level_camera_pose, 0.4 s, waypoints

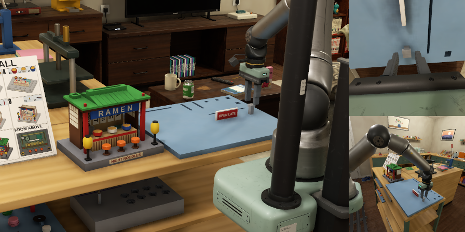R 293 631 1875, 0 100 0, -51 0 86, 35. Base. Camera 701, 1 35 94, 100 -4 0
R573658719500600500449500586035 B500500500

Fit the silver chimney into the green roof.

R573666719
